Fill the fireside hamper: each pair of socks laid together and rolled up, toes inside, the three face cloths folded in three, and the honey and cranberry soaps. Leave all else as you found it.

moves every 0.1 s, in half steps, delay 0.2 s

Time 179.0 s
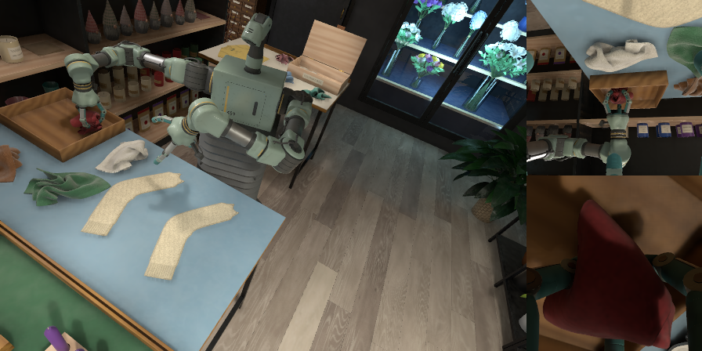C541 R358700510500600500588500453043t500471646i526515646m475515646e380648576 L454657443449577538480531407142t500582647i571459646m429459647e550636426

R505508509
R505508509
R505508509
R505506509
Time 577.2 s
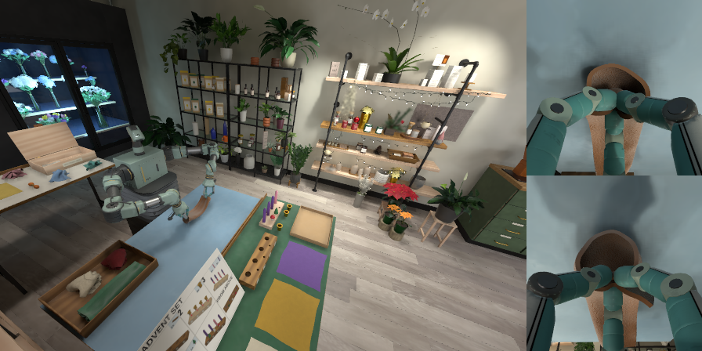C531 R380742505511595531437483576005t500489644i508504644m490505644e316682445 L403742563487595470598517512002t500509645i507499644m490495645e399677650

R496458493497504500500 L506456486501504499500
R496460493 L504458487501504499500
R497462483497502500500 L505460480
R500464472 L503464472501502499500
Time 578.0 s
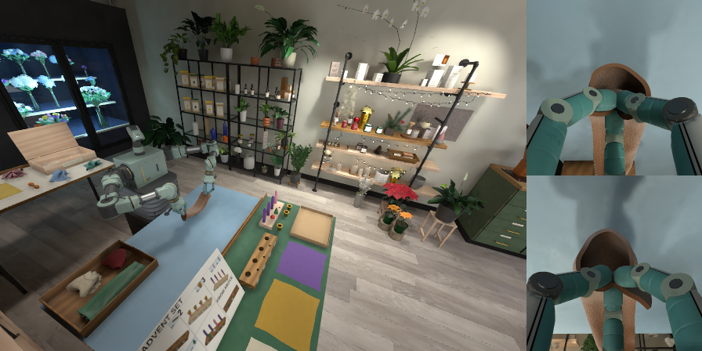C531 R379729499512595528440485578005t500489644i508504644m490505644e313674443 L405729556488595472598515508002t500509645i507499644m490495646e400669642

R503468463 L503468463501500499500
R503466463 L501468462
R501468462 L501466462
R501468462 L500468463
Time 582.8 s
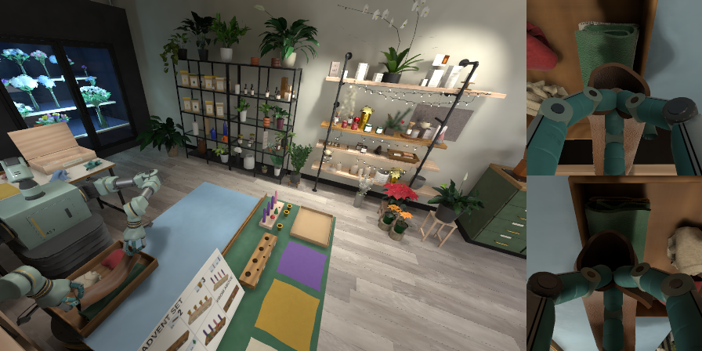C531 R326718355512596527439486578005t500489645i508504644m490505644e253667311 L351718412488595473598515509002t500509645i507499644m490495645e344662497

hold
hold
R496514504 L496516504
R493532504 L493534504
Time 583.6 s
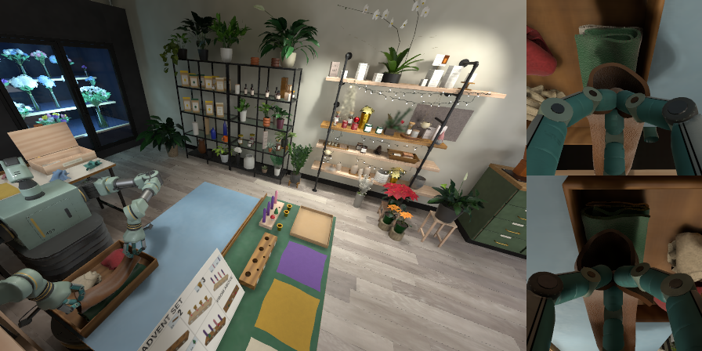C531 R324723355512596527439486578005t500489645i508504644m490505644e253670310 L350723411488596473599515509002t500509645i507499644m490495645e345665497

R492530503 L493530504
hold
hold
hold
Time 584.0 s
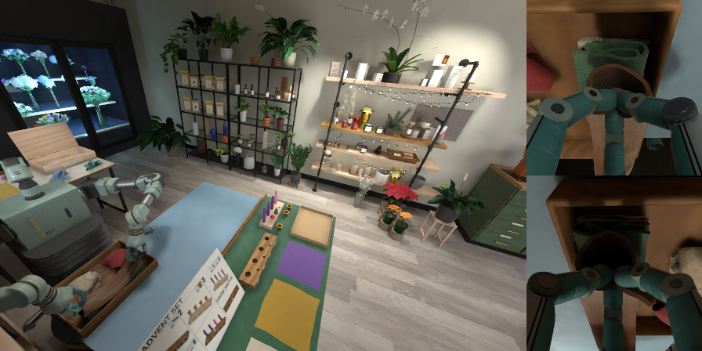C531 R323731355512596527440485579005t500489645i508504644m490505644e252675309 L349732412488596473599515508002t500509645i507499644m490495645e346670498

L499498501
L499498501
R500498503
hold
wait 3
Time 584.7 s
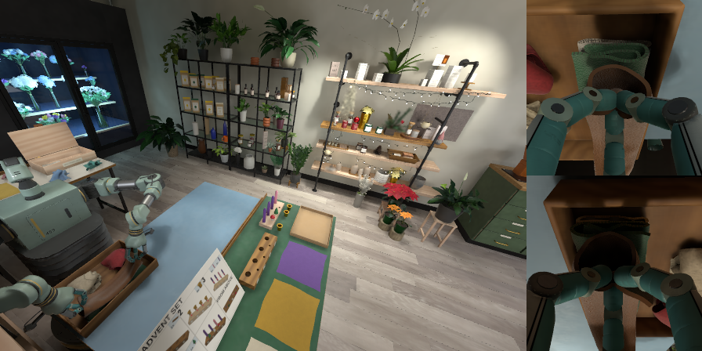C531 R323732355512596527440486579005t500489645i508504644m490505644e252675309 L349732412488596473599515508002t500509645i507499644m490495645e346670498

R497500503 L499502501
R497506503 L499506501
R499510501 L497512503
R499512501 L497512503
R497510500 L497512503
R496510501 L499510501
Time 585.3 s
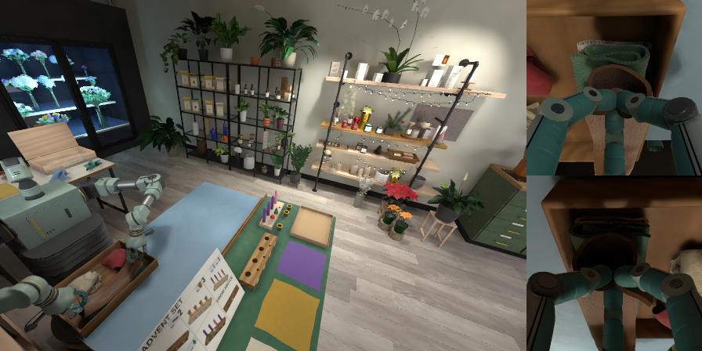C531 R323733355512596527440486579005t500489645i508504644m490505644e252676309 L349733412488596473599515508002t500509645i507499644m490495645e346671498

R497510500 L497510500
R499512501 L497510500
R499512501 L499512501
R497512503 L497512503
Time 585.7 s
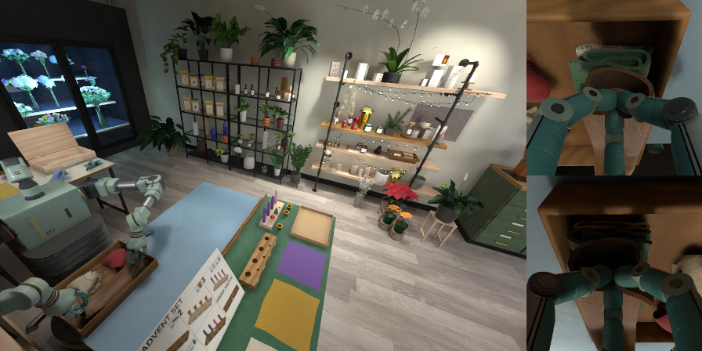C531 R323735355512596527440486579005t500489645i508504644m490505644e252677309 L349736412488596473599515508002t500509645i507499644m490495645e346672498

R497510503 L497512503
R499510501 L497510503
R497510500 L499510501
R497510500 L499510501
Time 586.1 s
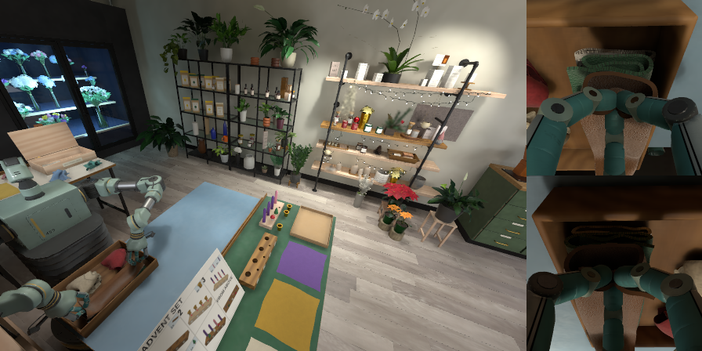C531 R323738355512596527440486579005t500489645i508504644m490505644e252679309 L348738412488596473599515508002t500509645i507499644m490495645e346674498

R497512500 L499512501
R499512501 L499512501
R499512501 L497512503
R499510501 L497510503
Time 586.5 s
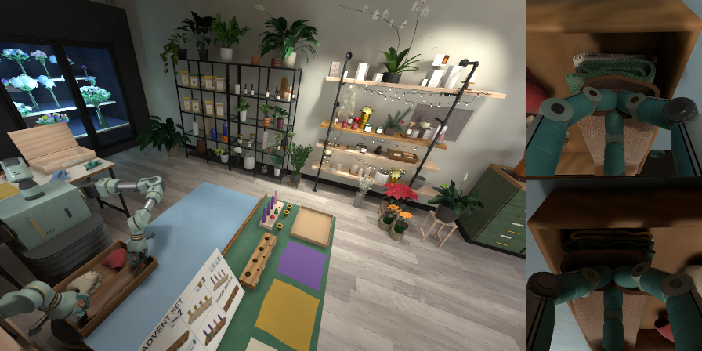C531 R323740355512596527440486579005t500489645i508504644m490505644e252680309 L348741412488596473599515508002t500509645i507499644m490495645e346675498

R497508503 L496508501
hold
hold
L499498501
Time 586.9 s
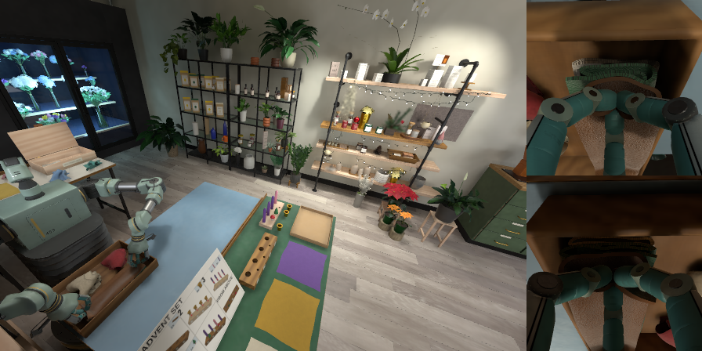C531 R323743355512596527440486579005t500489644i508504644m490505644e252682309 L348743412488596473599515508002t500509644i507499644m490495645e346677498

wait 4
R497500500499500501500 L497500503503498500500
R496502501497500503500 L497502503504498499500
R496504501494500503500 L496504501507498499500
R494502503 L496504501506500497500
R497500503
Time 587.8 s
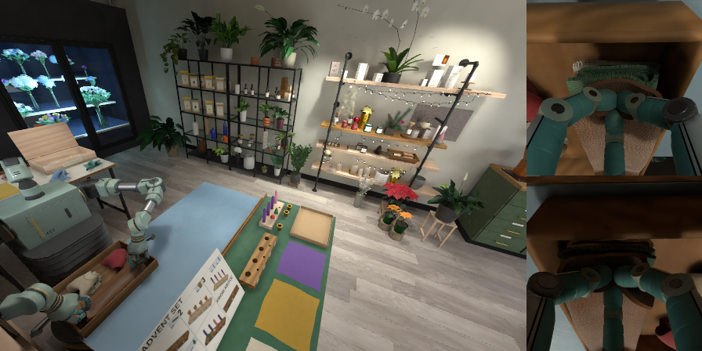C531 R322744355511596526440486579005t500489644i508504644m490505644e252682309 L348743412488596474599514509002t500509644i507499644m490495645e346677497

L497500503
R499498501
R499498501499500501500
hold
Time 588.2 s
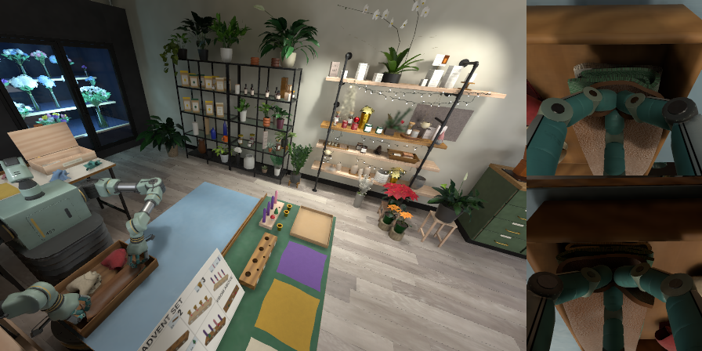C531 R322744355511596524440487579005t500489644i508504644m490505644e252681309 L348744413490597477599513509002t500509644i507499644m490495645e347676496

hold
R499498501496500501500 L500498503504500499500
R497498500493500501500t500501500i499500500m503499499 L500498503508500497500t500500499i498498499m504502498
R497496500492500503500t500495501i505503502m497503501 L500496503510500496500t500506501i505494501m498498500
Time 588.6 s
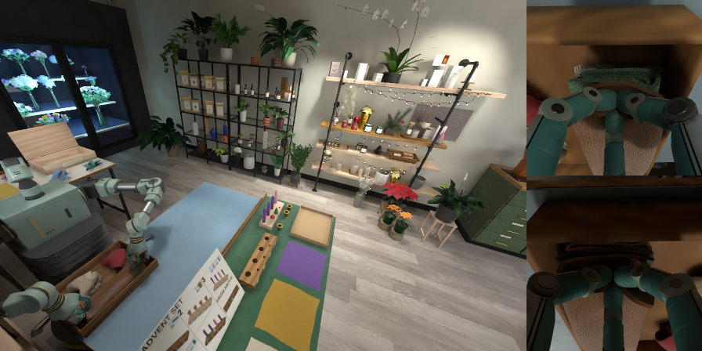C531 R322744355510597524441487579005t500489644i508504644m490505644e253681310 L348744413490597477599513509002t500509644i507499644m490495645e347676496

R496496499490500504500t500491502i509506503m493506502 L499496504510500496500t500511502i510491502m492495501
R496496499490500504500t500491502i510506503m492506502 L499496504510500496500t500511502i511491502m491495501
R497498500489500503500t500495501i507504502m493505502 L499498504510500496500i508494502m494497501
R496496499490500504500t500493500i508504500m489506501 L500496506510500496500t500508501i508495501m490495501
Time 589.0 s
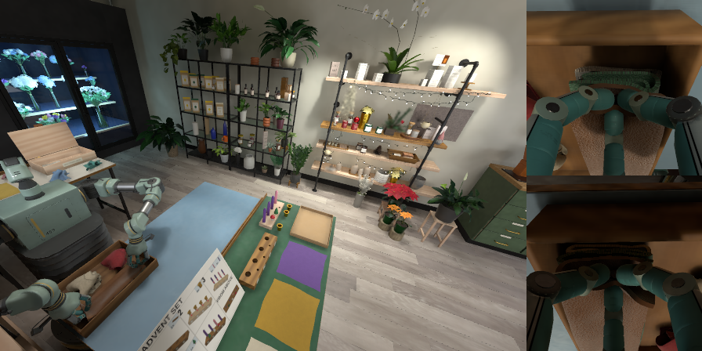C531 R322744354508598519441489580012t500485646i512506645m488507645e254680311 L348744413491598482599511510010t500514645i511495645m488493646e346674493

R497494497490500504500m490506500 L501494507508500494500m491495500
R497494494490500504500m491505500 L501494507507500496500t500504500m491495500
R496494496492500503500 L500494508508500497500
R496494496492500503500m499501500 L500494508508502497500
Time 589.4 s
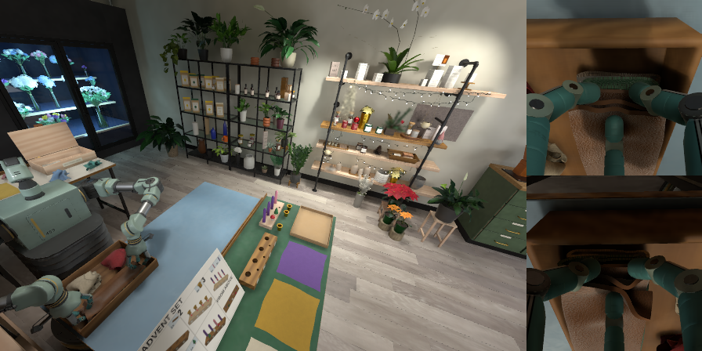C531 R321744353506599513441493580033t500476646i521512646m477513647e256677312 L349744414494599488599507510033t500525647i521488647m479488646e346672491

R494492494492500503500t500498500i501501500m501499500 L501492507510502496500t500501500i501499500m497499501
R494490492490500504500m503498500 L502490510508500494500m501501500
R494488492490500504500t500499500m503498500 L503488511510500496500m503501500
R494486492490500504500 L503486514510500496500m504502500
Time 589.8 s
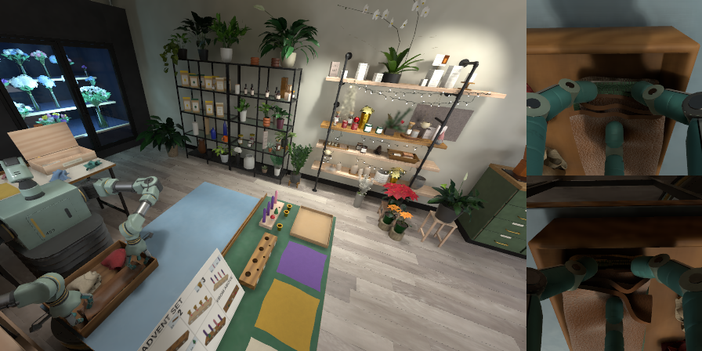C531 R321743352504600508441495581039t500474646i523513646m473516647e258675313 L349743415496600492599505510039t500526647i522487647m474485646e346669489

R491482492490500504500 L502482513510500496500
R490464496 L497466511
R486444500 L492446511
R484430504 L487430513
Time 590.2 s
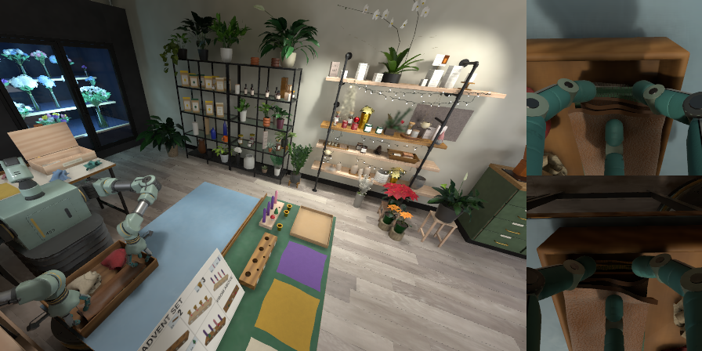C531 R320741350501600502441499581039t500473646i523513646m476514647e259672314 L350741418499600499599501510038t500527647i523486647m476486647e345666487

R483430506 L486430514
R489452506 L490452510
R494476503
L499494501
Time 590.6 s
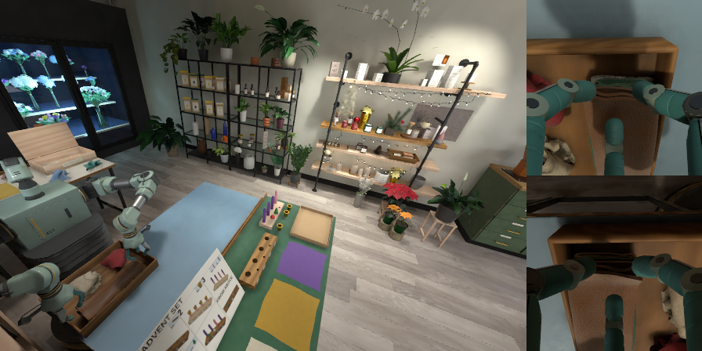C531 R317731350500600500441500581038t500473646i523513646m476514647e257666313 L348731419500600500599500510038t500527647i523486647m477487647e344659489

hold
hold
L497498503
hold
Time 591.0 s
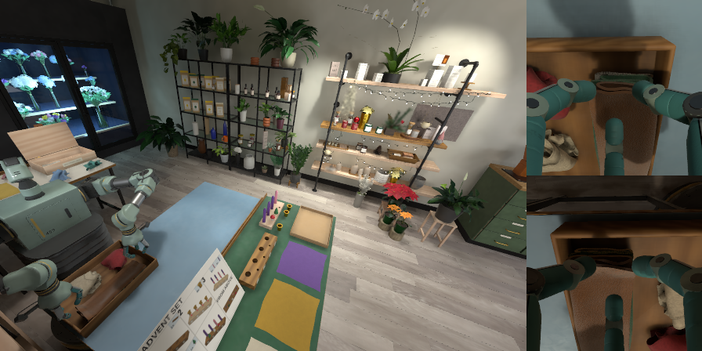C531 R317728350500600500441500581038t500473646i523513646m476514647e256664313 L348728420500600500599500510038t500527647i523486647m477487647e344658489

hold
L499498504
hold
L497498503
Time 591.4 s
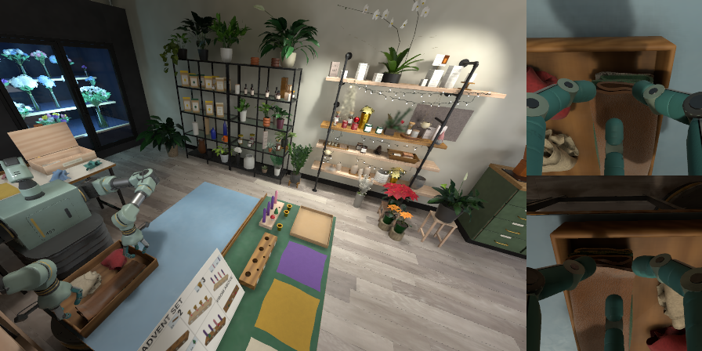C531 R317728350500600500441500581038t500473646i523513646m476514647e256664313 L348728420500600500599500510038t500527647i523486647m477487647e344658489

hold
hold
R494474511503512494500t500491500i508505500m493504500 L493474510493486499500t500508500i507496500m493496500
R490450521507524490500t500483500i515509500m485509500 L490450518487472499500t500517500i515492500m485492500
R488430530511532486500t500476500i521512500m479512500 L489430526482462496500t500523500i521488500m479488500
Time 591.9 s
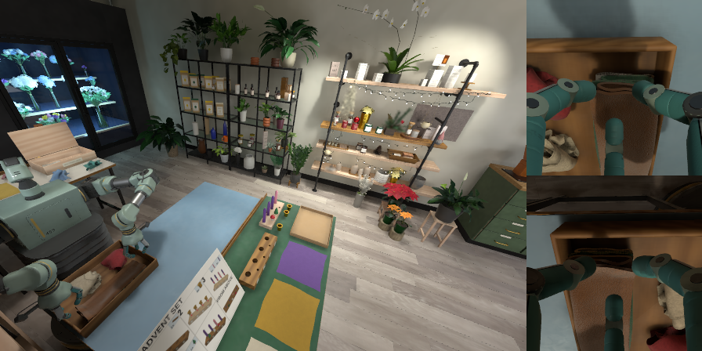C531 R317728350500600500441500581039t500473646i524513646m476514647e256664313 L348728420500600500599500511038t500527647i523486647m477487647e344658490

R486426531511532486500t500474500i523514500m476514500 L486428526482460496500t500526500i523487500m477486500
R488428530511532486500t500480500i519511500m482511500 L487428524482460496500t500521500i519489500m481489500
R489430528511532486500 L489430523482462499500
R489430528513532487500i505503500 L489430523482462499500
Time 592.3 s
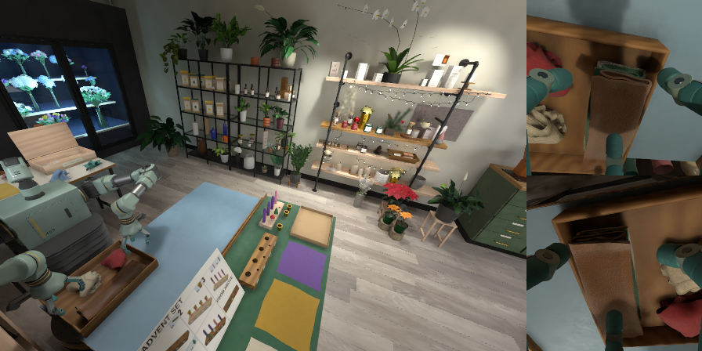C531 R315716355509599506458499591093t500444647i547527647m453527647e252662312 L346717424503599490594500533091t500555647i546473647m454473647e342654499

R489430528513532487500 L489430523482462499500
R488430530511532486500e484478499 L487430524482460496500e481476545
R488430530511532486500e486476500 L487430524482460496500e481476543
R488430530511532486500 L486430523482460496500e479476541
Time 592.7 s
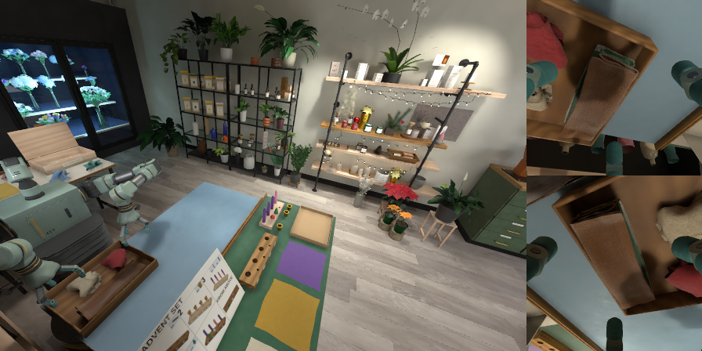C531 R314704360519598510477495597109t500437647i555532647m446532647e249659311 L345704428508598480584504555109t500563647i554469647m446469647e340651509

R489430528511532486500 L487430521482462499500
R489432528511532486500 L487430521482462499500
R489430528511534486500 L487430521480462497500
R489420531511532483500 L486430523482460496500
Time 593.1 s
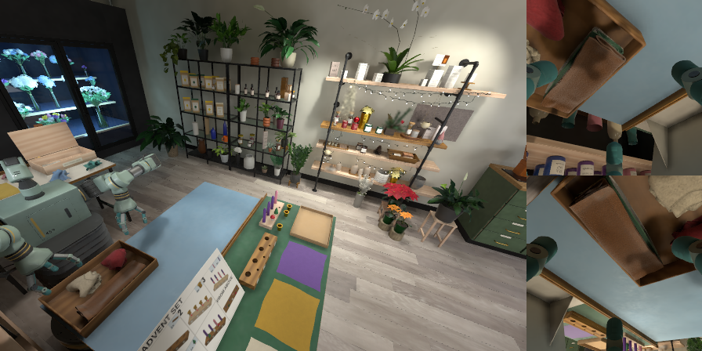C531 R312692365531594512496489599110t500437647i555532647m446532647e246654311 L343692431517594471568510573109t500563647i554469647m446469647e336646517

R494496506500502500500 L497508503503508500500
R496494504
hold
hold
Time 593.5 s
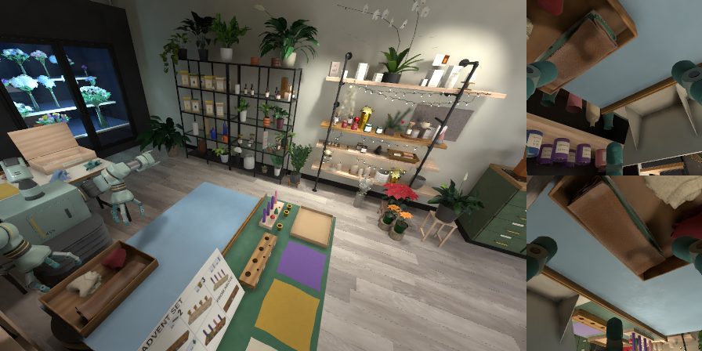C531 R312691366531594512501487599110t500437647i555532647m446532647e246654311 L342686433521593469560514579109t500563647i554469647m446469647e332643522

L496496504
R496496504500500500500
Re511516500
Re516524498
Re518530498
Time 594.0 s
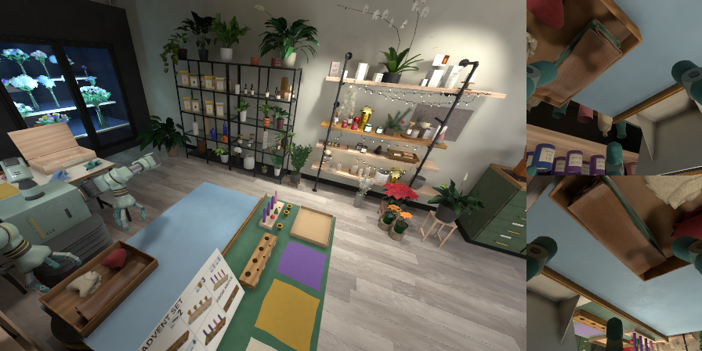C531 R312691366531594512501487599110t500437647i555532647m446532647e246654311 L343689432518593470563512576109t500563647i554469647m446469647e334645520

hold
R501500499
hold
hold
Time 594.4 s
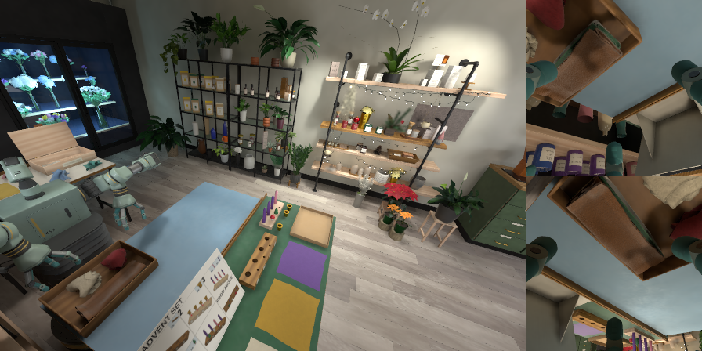C531 R311691367531594512501487599110t500437647i555532647m446532647e248658311 L342689432519593469563512576109t500563647i554469647m446469647e334645519

R500512497497492503500
R504528493494486506500
R508540489493480507500
R510542490493480507500
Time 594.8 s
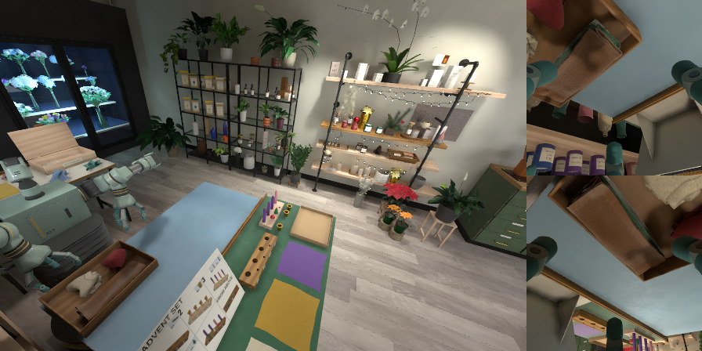C531 R312692366530595512501488599110t500437647i555532647m446532647e248658311 L342689432518593469563512576109t500563647i554469647m446469647e334645519

R510540490494478509500
R507538490494480509500
R504524493494486506500
hold
